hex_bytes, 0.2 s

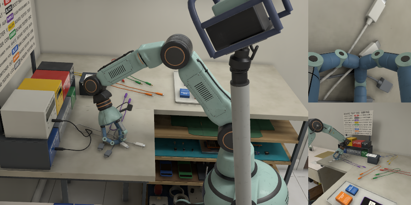R -82 827 1081, 42 84 -34, -22 -27 -94, 0, tips 0 -8 132, 6 3 130, -7 6 132. Base. Camera 1683, 3 51 86, 100 -6 0

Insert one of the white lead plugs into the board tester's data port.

84D828785800800800FFF80080E7F6800800800800800800800800800
